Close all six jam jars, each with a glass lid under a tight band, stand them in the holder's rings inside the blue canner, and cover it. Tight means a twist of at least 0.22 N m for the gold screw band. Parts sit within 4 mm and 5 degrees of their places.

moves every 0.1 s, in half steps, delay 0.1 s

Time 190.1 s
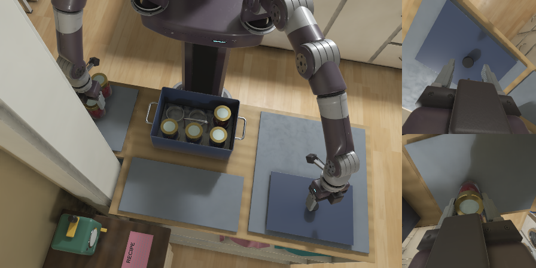C567 R415751382500600500402500518058e434634412 L603747297508596474405500470065e581663373

R510422505
R523398508
R549392514
R576406522
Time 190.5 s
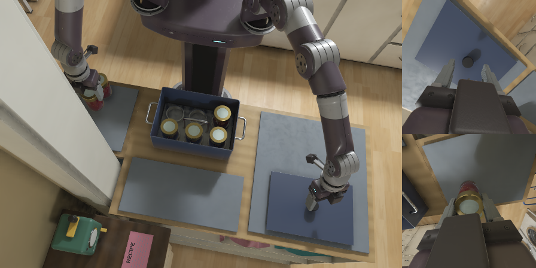C567 R419733383500600500402500518058e439624419 L603747297508596474405500470065e581663373

R602436529
R618464532
R626484529
R629494519
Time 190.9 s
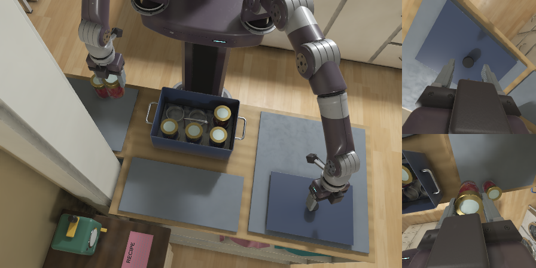C567 R441722389499600500402499518058e454613430 L603747297508596474405500470065e581663373

R628496507500498498500
R629496497
R630498487
R628498479
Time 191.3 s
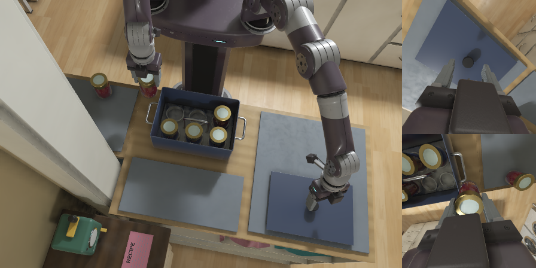C567 R469722389498600500401499517058e465611433 L603747297508596474405500470065e581663372

R627498472
R623498470
R607498473
R586498477
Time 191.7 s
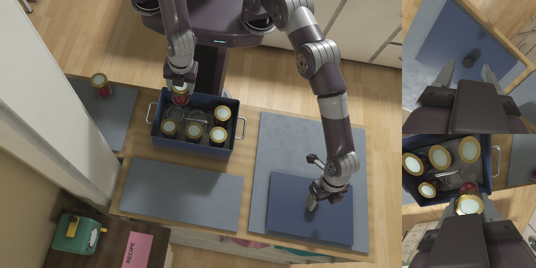C567 R496722382499600500401499517058e477614427 L603747297508596474405500470065e581663373

R560498483
R539498487
R518496496
R504496500
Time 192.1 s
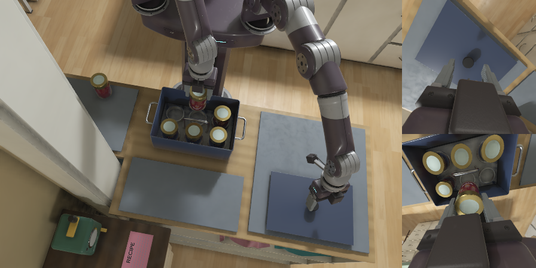C567 R507722378500600500401500517058e484618423 L603747297508596474405500470065e581663373

hold
hold
R500512502
R500532502
R500558502
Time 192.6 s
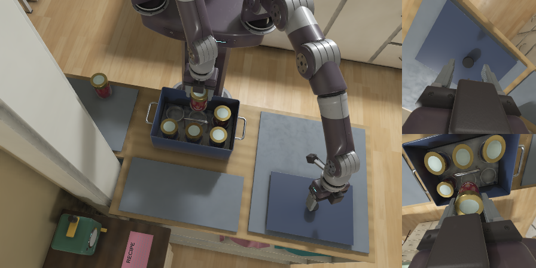C567 R508723378500600500401500517058e485618422 L603747297508596474405500470065e581663373

R500572500
R498572502
R498560502
R498546504
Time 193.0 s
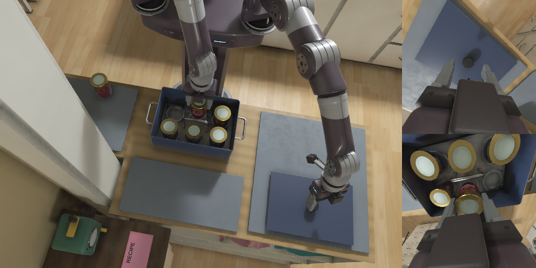C567 R508738377500600500401500517058e489627415 L603747296508596474405500470065e581663373

R498534504
R498524504
R498516504
hold
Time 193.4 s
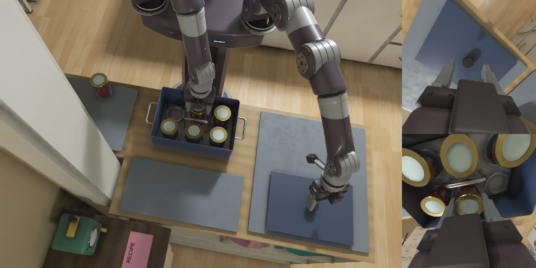C567 R508747377500600500401500517058e491632411 L603747297508596474405500470065e581663373

hold
R500496502
hold
hold
R498506502
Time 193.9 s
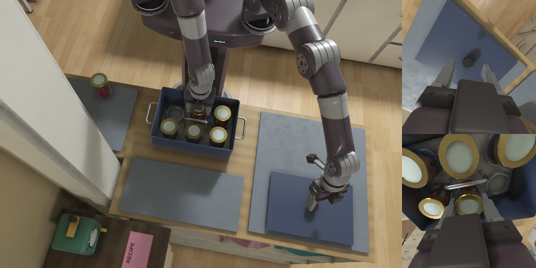C567 R508749377500600500401500517058e491633410 L603747297508596474405500470065e581663373

R498516504
R498514504
R498506502
R498502502
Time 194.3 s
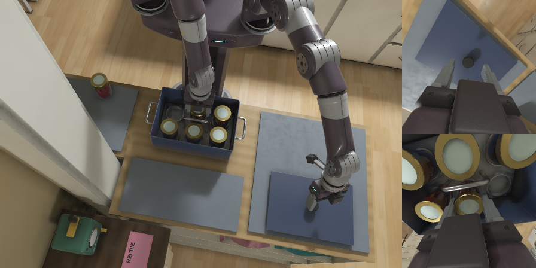C567 R508752377500600500401500517058e492635409 L603747297508596474405500470065e581663373

R498504502500500500510
hold
R498498502
R498480504
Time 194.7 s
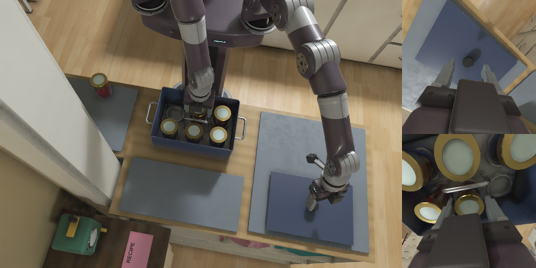C567 R508752377500600501401500517068e492636409 L603747297508596474405500470065e581663373

R498458504
R493430507
R481416514500496500500
R445436536500486500500
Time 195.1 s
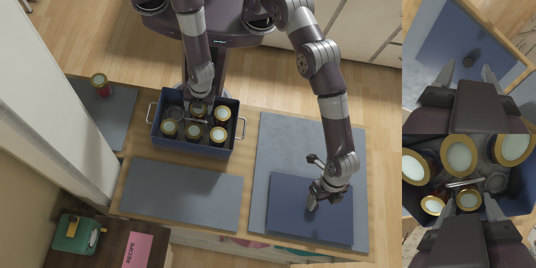C567 R508744378500600500401500517068e490630413 L603747297508596474405500470065e581663373

R409472559500476502500
R392494569502470502500
R390502569502470500500
R387504561502470502500
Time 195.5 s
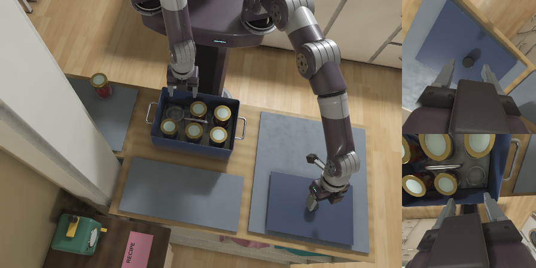C567 R491736388500600500400500501068e479619422 L603747297508596474405500470065e581663372

R381506552500470502503
R378506540500470502500
R375508532502470502500
R372508523502470504500
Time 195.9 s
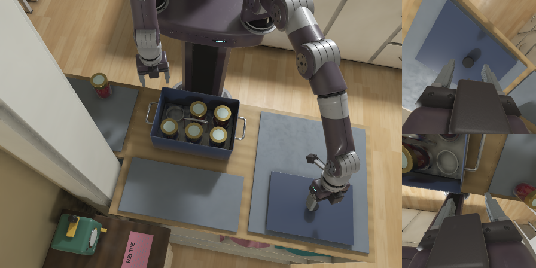C567 R467737399501600499402501478071e465617427 L603747297508596474405500470065e581663372

R370508517500470504500
R373508511500472504500
R377506510502472504500
R391506505502476504500
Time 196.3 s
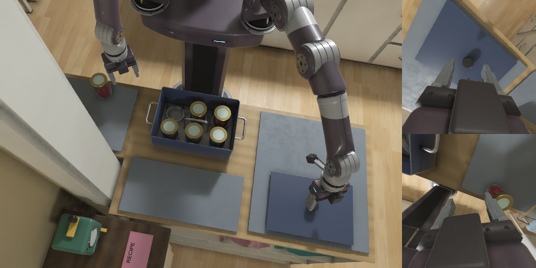C567 R440739403502600499410501457071e450618427 L603747297508596474405500470065e581663372

R411506503500480504500
R436504503500486504500
R458500502500490504500
R478500502
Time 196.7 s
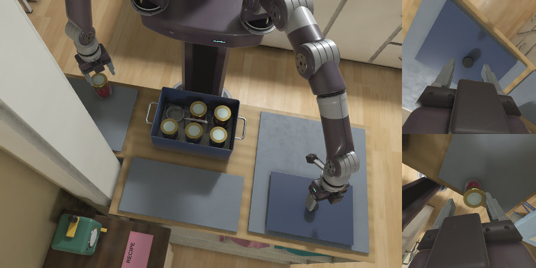C567 R421740403501600500417501444071e439621427 L603747297508596474405500470065e581663373

hold
hold
hold
R498508502
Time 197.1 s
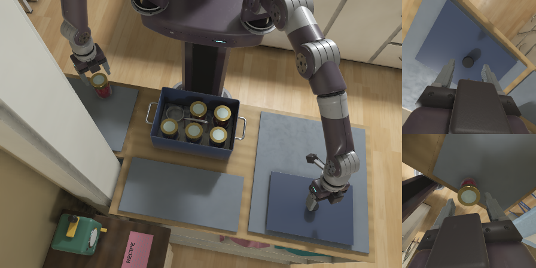C567 R418740403500600500418500442071e438621427 L603747297508596474405500470065e581663373

R498516504
R498526504
R500534504
R500538504
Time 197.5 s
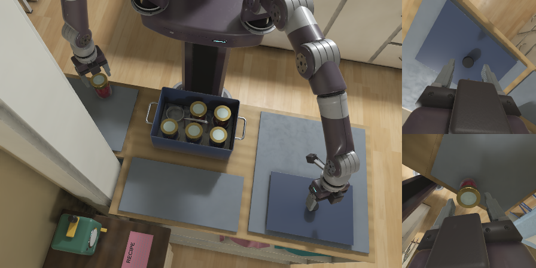C567 R418744404500600500418500442071e436624426 L603747297508596474405500470065e581663373

R500536504
R500522504
R500510502500500500479
hold
